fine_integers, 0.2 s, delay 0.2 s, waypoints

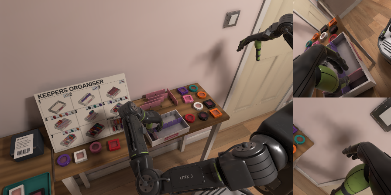R 450 -332 1078, 0 0 -100, 100 0 0, 96, tips 15 -12 123, 21 106 124, 4 106 125, -13 107 122, -28 104 102. L 445 269 848, 0 -10 -100, 15 98 -9, 11, tips 15 -34 124, 24 -60 125, 6 -60 125, -10 -40 63, -21 -39 59. Base. Camera -24 613 1621, 61 -39 -69, -54 -84 -1
45014,-33198,107766,-22208,-22199,15,9600,1494,-1194,12309,2112,10563,12425,394,10617,12530,-1255,10667,12163,-2816,10435,10223,44541,26877,84763,2400,31172,-1483,1074,1534,-3386,12385,2364,-5955,12494,633,-5964,12526,-1009,-4047,6312,-2140,-3895,5853,0,0,0

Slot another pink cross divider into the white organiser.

45034,-33253,107745,-22212,-22203,4,9600,1493,-1193,12310,2112,10562,12425,393,10616,12531,-1256,10666,12164,-2816,10434,10224,49356,21416,85763,-3590,31058,-1181,975,1542,-3394,12368,2389,-5860,12497,633,-5956,12506,-1006,-4039,6589,-2137,-3898,5990,3,-58,4
